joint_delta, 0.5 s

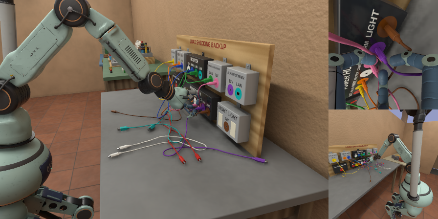R joints 6 30 104 140 24 42, 668 -3 75, 81 18 -56, -58 12 -80, 26, tips 0 -22 133, 17 11 132, -18 10 132. Torso joints 171. Base. Camera 318 -869 424, 22 91 -35, 97 -25 -4

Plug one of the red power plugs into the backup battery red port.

R506414596510510481502t500500500i502500501m499500501 B500500500
